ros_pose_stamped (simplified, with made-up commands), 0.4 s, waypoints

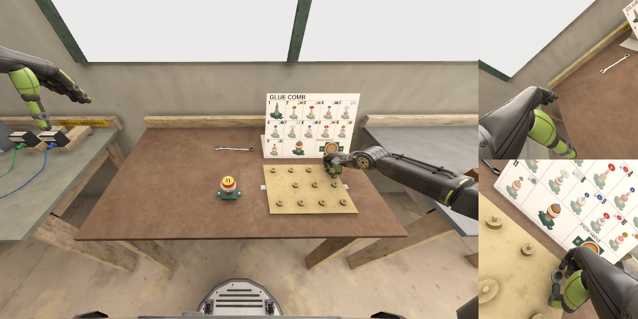R 572 -404 1, 2 0 -100, 99 10 2, 17, tips 17 25 107, 17 69 107, 6 44 75, -10 40 66, -22 39 59. L 433 391 381, 0 0 -100, -100 0 0, 96, tips 15 12 123, 21 -106 124, 4 -106 125, -13 -107 122, -28 -104 102. Base. Head 0 46. Camera 103 0 563, 69 0 -72, 0 -100 0
right_pose: {position: {x: 0.5718, y: -0.4040, z: 0.0006}, orientation: {x: 0.670, y: 0.743, z: 0.006, w: 0.006}}
right_gripper: {position: 0.0167}
right_thumb: {thumb_x: 0.0169, thumb_y: 0.0248, thumb_z: 0.1068}
right_index: {index_x: 0.0171, index_y: 0.0695, index_z: 0.1073}
right_middle: {middle_x: 0.0061, middle_y: 0.0436, middle_z: 0.0746}
right_ring: {ring_x: -0.0099, ring_y: 0.0403, ring_z: 0.0664}
right_little: {little_x: -0.0216, little_y: 0.0390, little_z: 0.0592}
left_pose: {position: {x: 0.4333, y: 0.3910, z: 0.3810}, orientation: {x: 0.707, y: -0.707, z: 0.000, w: 0.002}}
left_gripper: {position: 0.0960}
left_thumb: {thumb_x: 0.0151, thumb_y: 0.0120, thumb_z: 0.1231}
left_index: {index_x: 0.0211, index_y: -0.1057, index_z: 0.1242}
left_middle: {middle_x: 0.0040, middle_y: -0.1062, middle_z: 0.1253}
left_ring: {ring_x: -0.0125, ring_y: -0.1069, ring_z: 0.1215}
left_little: {little_x: -0.0281, little_y: -0.1044, little_z: 0.1022}
base: {forward: 0.0000, left: 0.0000, turn_left: 0.000}
head: {pan: 0.001, tilt: 0.801}

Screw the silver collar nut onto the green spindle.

right_pose: {position: {x: 0.5720, y: -0.4041, z: 0.0008}, orientation: {x: 0.676, y: 0.737, z: 0.005, w: 0.005}}
right_gripper: {position: 0.0085}
right_thumb: {thumb_x: 0.0169, thumb_y: 0.0298, thumb_z: 0.1068}
right_index: {index_x: 0.0181, index_y: 0.0622, index_z: 0.1080}
right_middle: {middle_x: 0.0061, middle_y: 0.0437, middle_z: 0.0731}
right_ring: {ring_x: -0.0098, ring_y: 0.0398, ring_z: 0.0659}
right_little: {little_x: -0.0216, little_y: 0.0391, little_z: 0.0593}
left_pose: {position: {x: 0.4335, y: 0.3909, z: 0.3810}, orientation: {x: 0.707, y: -0.707, z: 0.000, w: 0.001}}
base: {forward: 0.0001, left: 0.0003, turn_left: 0.000}
